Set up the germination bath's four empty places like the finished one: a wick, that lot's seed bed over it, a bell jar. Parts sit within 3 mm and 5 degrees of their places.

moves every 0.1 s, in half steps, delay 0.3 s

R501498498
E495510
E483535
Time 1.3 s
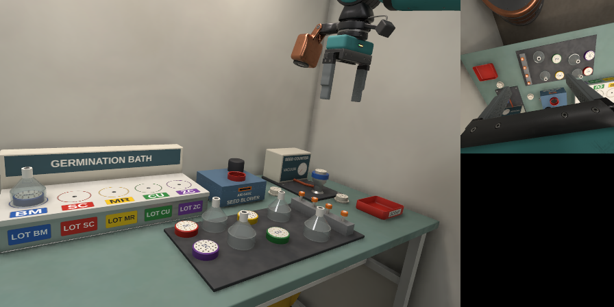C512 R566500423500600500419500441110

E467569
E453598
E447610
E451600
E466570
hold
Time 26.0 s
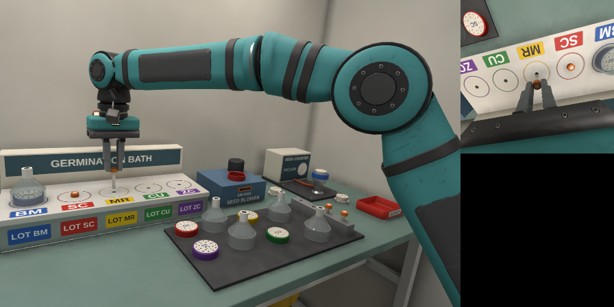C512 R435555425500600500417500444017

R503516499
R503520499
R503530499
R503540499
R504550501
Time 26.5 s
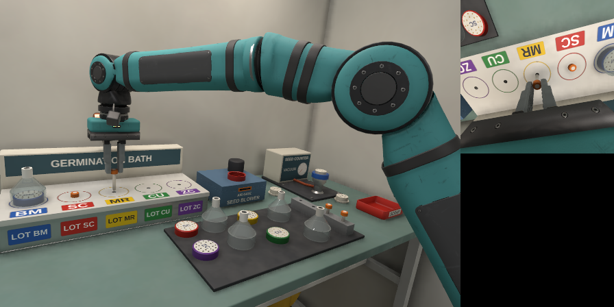C512 R435557425500600500417500444017

R504552501
R504542501
R503528499
R503514499
hold
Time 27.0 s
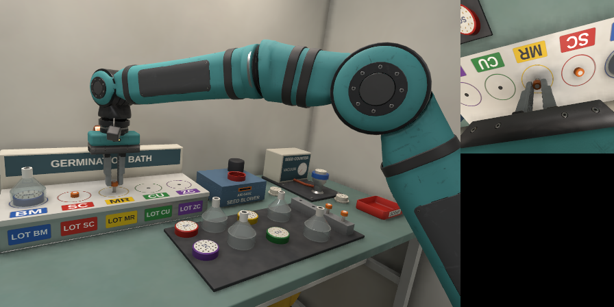C512 R435566425500600500417500444017

hold
hold
hold
R503496499500500500513
hold
hold
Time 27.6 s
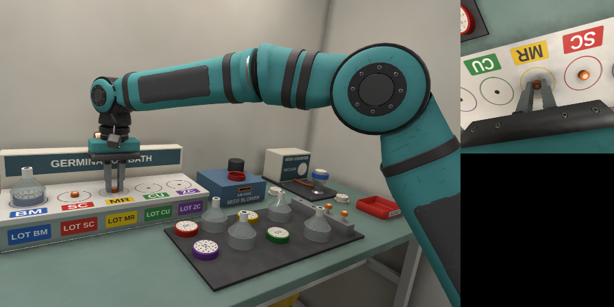C512 R435569425500600500417500444017

hold
R502488501
R502470501
R509458501
R521456502
R550464504500500500504
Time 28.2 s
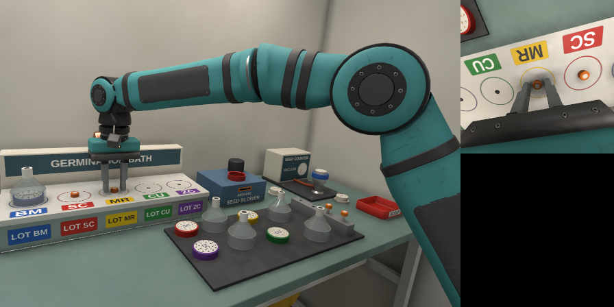C512 R435568425500600500417500444030

R590474509
R625480514
R650484516
R660488515
R664494518
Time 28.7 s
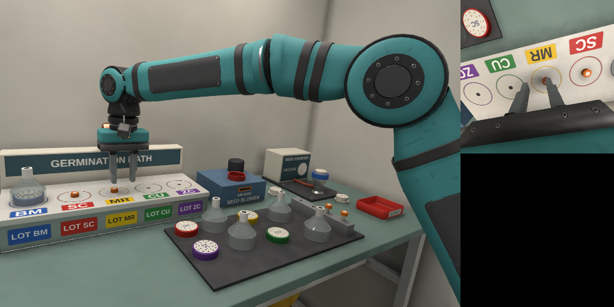C512 R445562427500600500417500445034

R664494518
R666494517500500500500
R666494517
R666494517
R664494518
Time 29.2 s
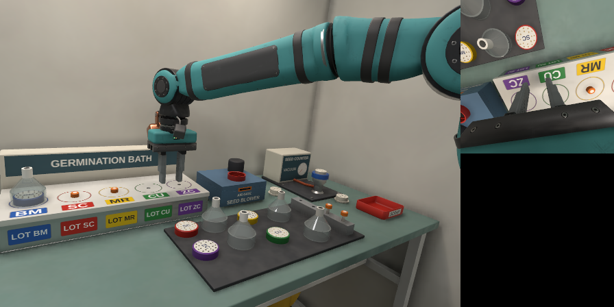C512 R472561430500600500417500444034

R664496518
R664496518
R665496516
R664494518
R664494518
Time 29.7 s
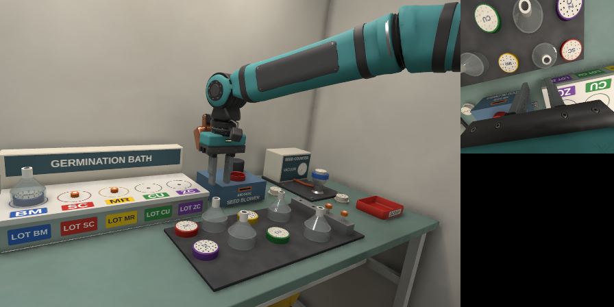C512 R503560433500600500417499444034

R664494518
R664496518
R665496516
R665496516
R664498518
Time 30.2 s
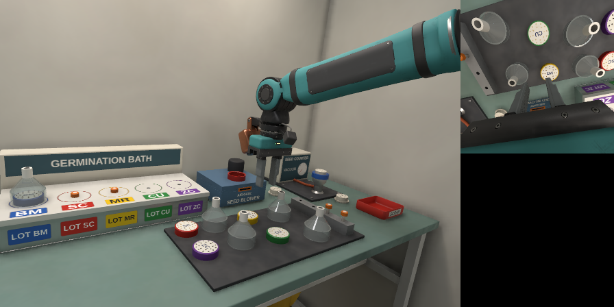C512 R534560437499600500417499445034

R661502518
R643510516
R615520512
R578524506
R543524504
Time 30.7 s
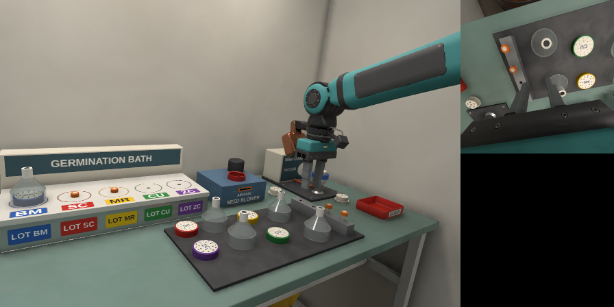C512 R565560440499600500417499445034

R519518501
hold
hold
hold
hold
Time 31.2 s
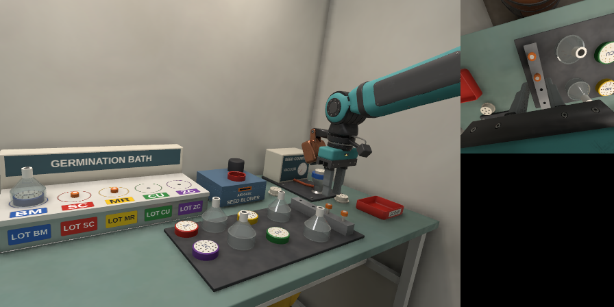C512 R577564442500600500417500444034

R500498500
hold
R498498499
R498500499
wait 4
R501508498
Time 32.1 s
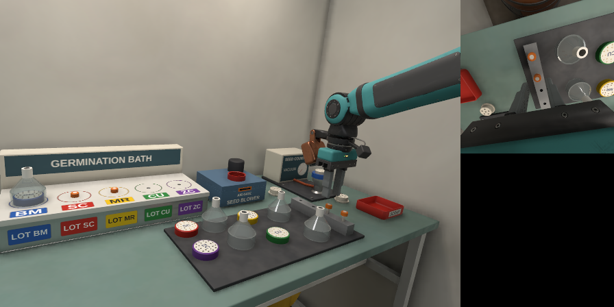C512 R577565442500600500417500444034

R501522498
R501534498
R501542498
R501536498
R499528497
hold
R499506497
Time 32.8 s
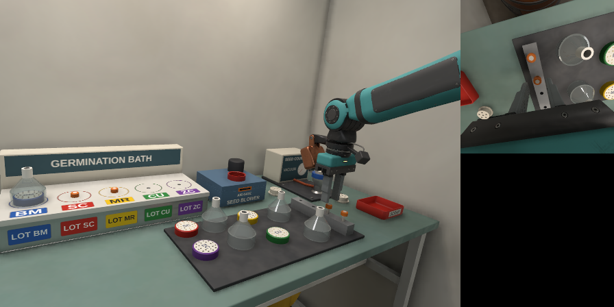C512 R577570442500600500417500444034

hold
R500498500502500501479
hold
R501498498
R501498498500500500500
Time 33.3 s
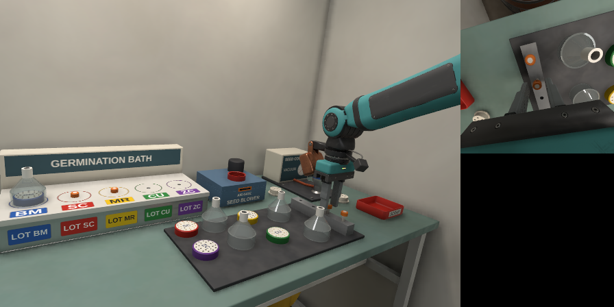C512 R577573442500600500417500444034

hold
hold
hold
hold
hold
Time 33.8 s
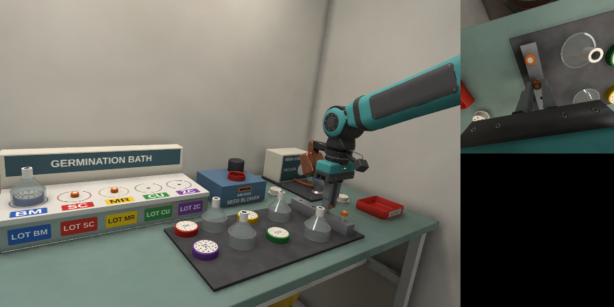C512 R577573442500600500417500444017

hold
R501478498
R501454498
R499426497
R492410497
R463410497
R430418497
R395434495
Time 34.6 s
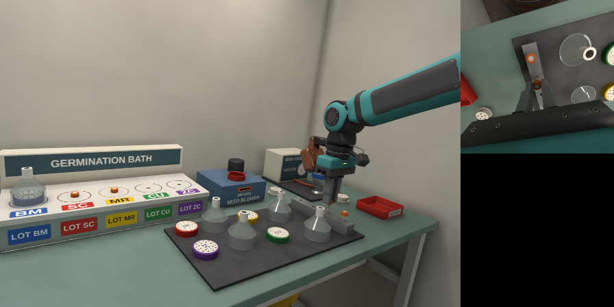C512 R577567442500600500417500444017

R372450494
R357462494
R351472492
R349478493
R347482492
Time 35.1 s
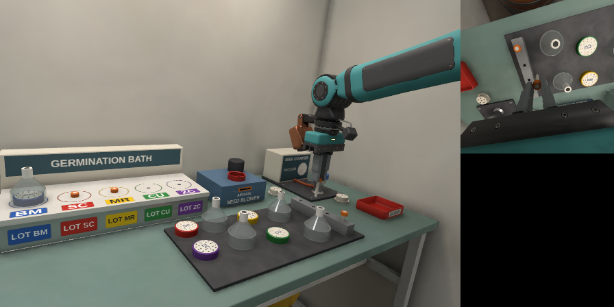C512 R564554441500600500417500444017

R347482492
R346482493
R347482494
R347484494
R349484493
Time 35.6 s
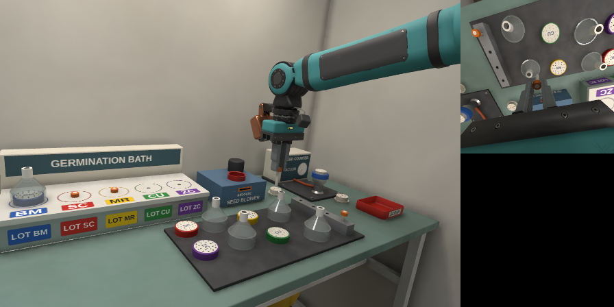C512 R533549440501600500417500444017

R347484492
R347484492
R349484493
R349484493
R350484494
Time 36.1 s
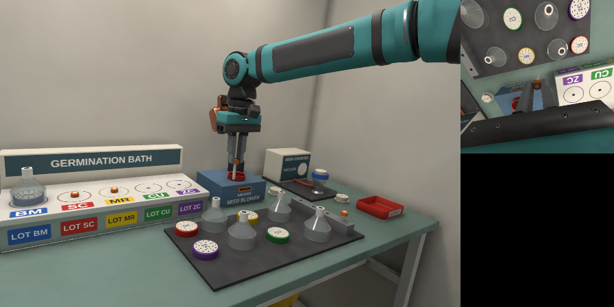C512 R503546439500600500417500444017

R349490493
R350498494
R357518494
R371536496
R406550497
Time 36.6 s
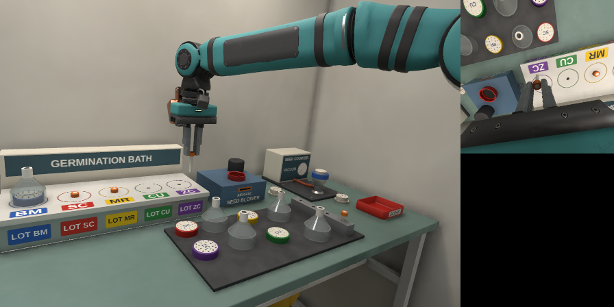C512 R474544438500600500417500444017

R442554497
R475544498
R491532499
R498516499
hold
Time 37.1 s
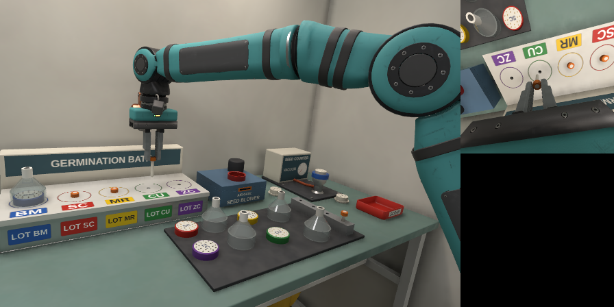C512 R454551438501600500417500444017

hold
hold
hold
hold
hold
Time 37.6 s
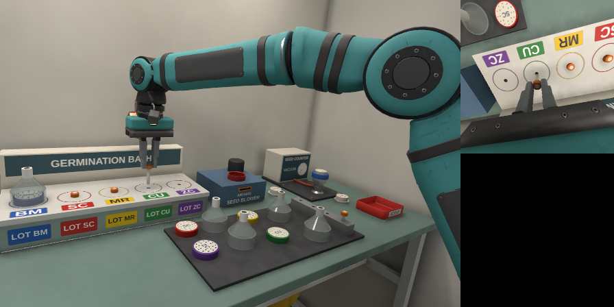C512 R453555437500600500417500444017

R506496499
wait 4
R503504499
R504510501
R503516502
R502520501
R502530501
R503540499
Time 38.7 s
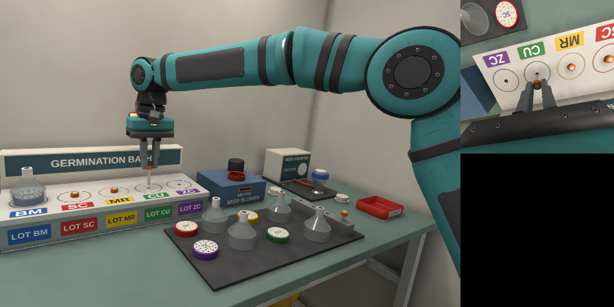C512 R453556437500600500417500444017

R503550499
R503554499
R503544499
R503530499
R503516499
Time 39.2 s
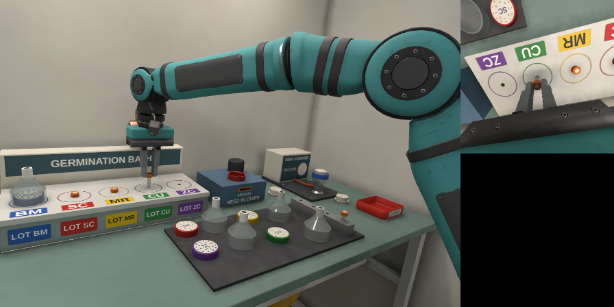C512 R453563438500600500417500444017

hold
hold
hold
hold
R501496498500500500513
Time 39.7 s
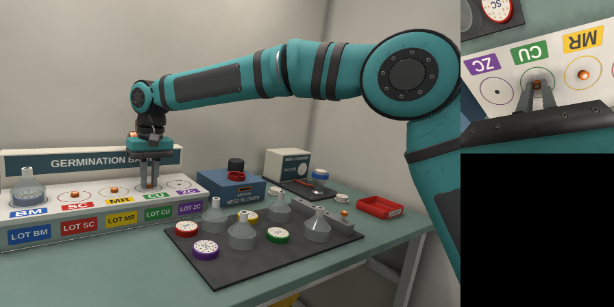C512 R453569438500600500417500444017

hold
hold
R503496499
R503488499
R503472499
R507460500
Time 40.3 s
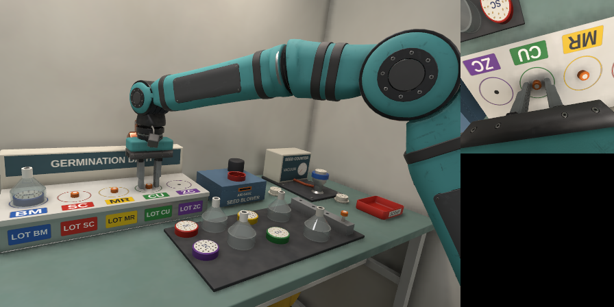C512 R453569437500600500417500445030

R514456500
R540462498500500500504
R575472495
R613480493
R637484493
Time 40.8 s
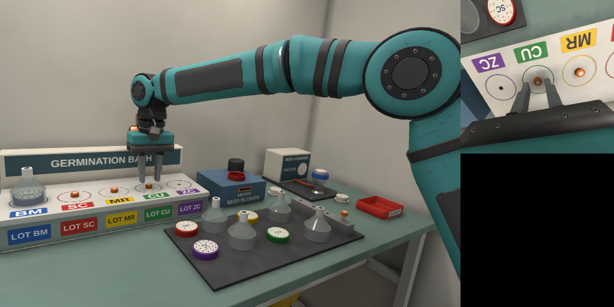C512 R455563437500600500417500444034

R649488493
R653492491
R654494492
R655494491
R654494492
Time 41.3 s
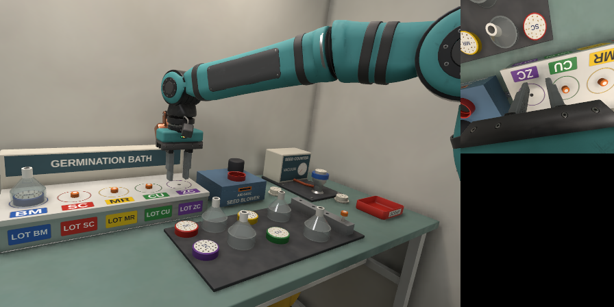C512 R478561436500600500417500445034

R654494492
R654496492
R655496491
R655496491
R655494491
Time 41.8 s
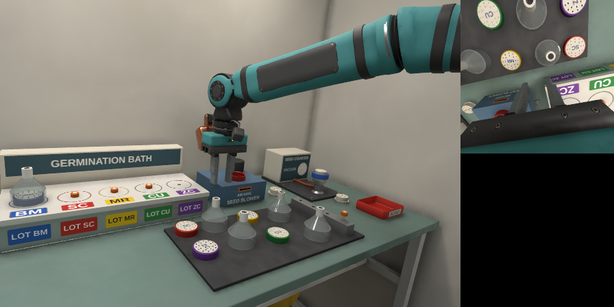C512 R507560435500600500417500445034

R654494492
R654494492
R653496491
R653496491
R654496489
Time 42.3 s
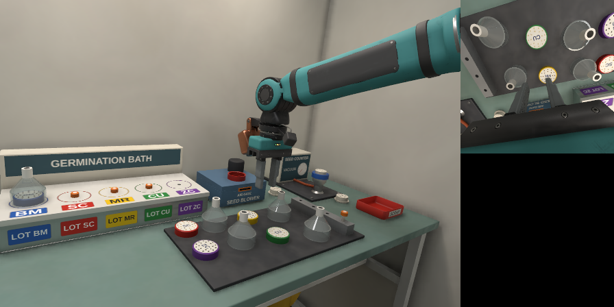C512 R533560434500600500417500445034

R654496489
R653500491
R648504491
R630512493
R600520494
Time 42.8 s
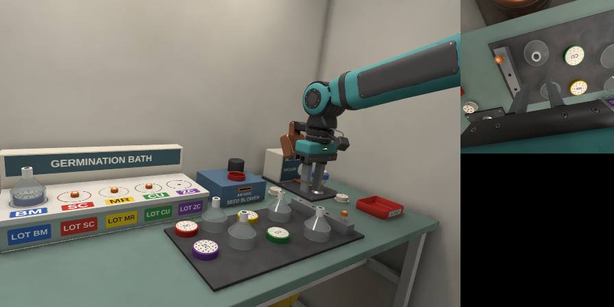C512 R562560432499600500417499445034

R565524496
R534522499
R516516498
hold
hold
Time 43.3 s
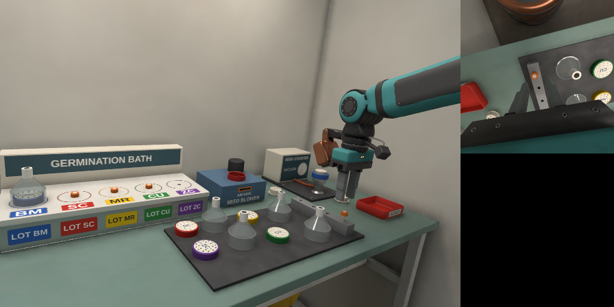C512 R583563431500600500417500444034

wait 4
R499500497
hold
hold
R498510499
R498522499
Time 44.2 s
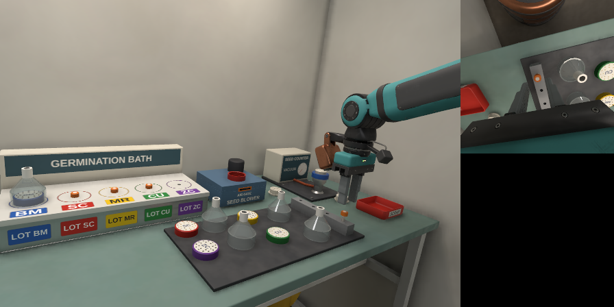C512 R584565431500600500417500444034

R500536500
R501542498
R501538498
R501528498
hold
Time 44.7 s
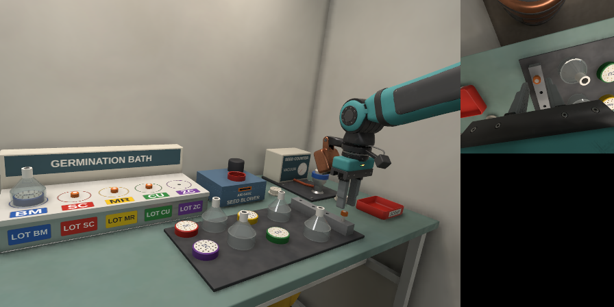C512 R584569431500600500417500444034

R501506498
hold
R501500498500500500479
hold
hold
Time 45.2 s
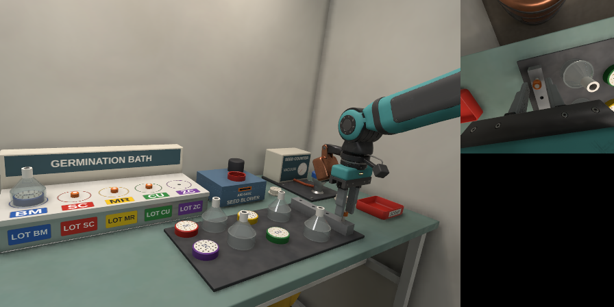C512 R584573431500600500417500444034

hold
hold
R501498498500500500495
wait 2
R499478497
R499456497
R499432497
R497422498
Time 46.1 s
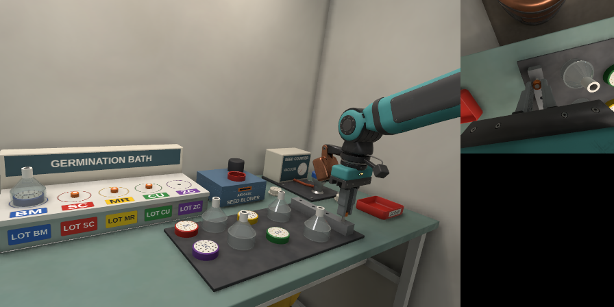C512 R584573431500600500417500445017

R474428502
R447440508
R408456515
R379468520
R361476520
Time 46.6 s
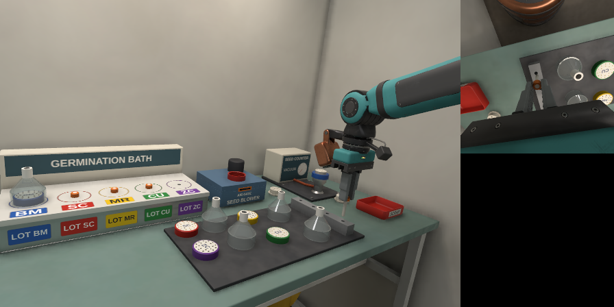C512 R582561431500600500417500444017

R353482522
R350484523
R350486523
R349486522
R349486521
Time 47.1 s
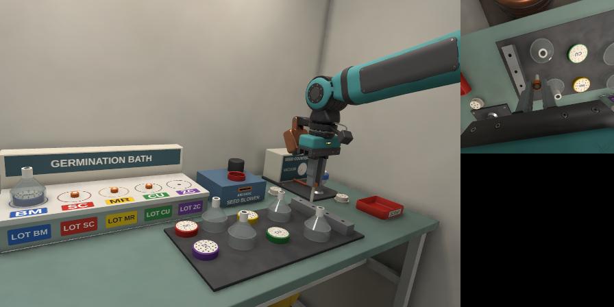C512 R556556436501600500417501444017

R347486523
R349488524
R349488524
R350488523
R350488523
